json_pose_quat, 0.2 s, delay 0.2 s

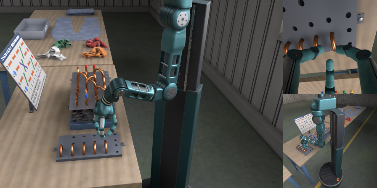R 341 -210 94, 21 5 -98, 18 98 9, 30, tips 0 -24 153, 20 12 152, -20 11 152. Base. Camera 1291 360 869, -82 -34 -46, -40 92 3
{"arm": {"position": [0.341, -0.210, 0.094], "rotation": [0.102, 0.093, 0.990, 0.034], "gripper": 0.030, "thumb": [0.000, -0.024, 0.153], "index": [0.020, 0.012, 0.152], "middle": [-0.020, 0.011, 0.152]}, "base": [0.000, 0.000, 0.000]}

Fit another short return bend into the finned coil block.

{"arm": {"position": [0.369, -0.184, 0.049], "rotation": [0.121, 0.065, 0.990, 0.042]}}
